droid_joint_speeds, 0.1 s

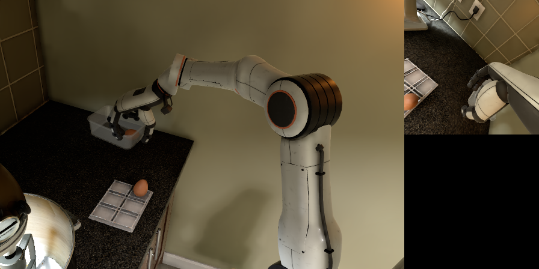R joints 46 21 93 24 52 -88, 581 -385 1027, 0 -8 -100, 100 9 -1, 59, tips 21 27 177, 34 107 178, 9 107 178, -14 57 94, -31 56 85. Torso joints 516. Camera 282 359 1651, 8 -81 -59, -96 -23 17

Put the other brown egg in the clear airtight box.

[-0.05, -0.56, 0.86, 0.30, -0.28, -0.03, 0.57, 0.000, 0.000, 0.000, 0.000, 0.000, 0.000, 0.000, 0.000, 0.000, 0.000, 0.000, 0.000, 0.000, 0.000, 0.000, 0.000]
